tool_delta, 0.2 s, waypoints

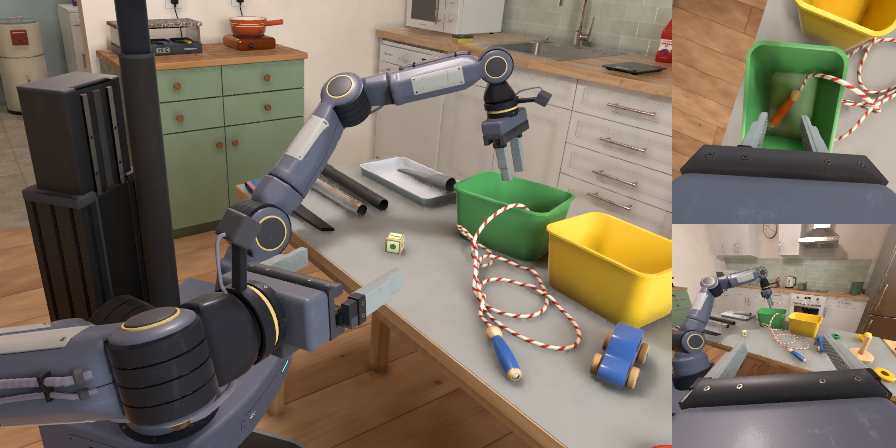R 13 296 525, 60 7 80, 80 -14 -59, 110. L 384 411 1172, 28 96 -10, -65 11 -75, 46. Base. Camera 573, 1 42 91, 100 -2 0

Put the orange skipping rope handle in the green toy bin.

R500500500500500500500 L498512460504500500500 B500500500
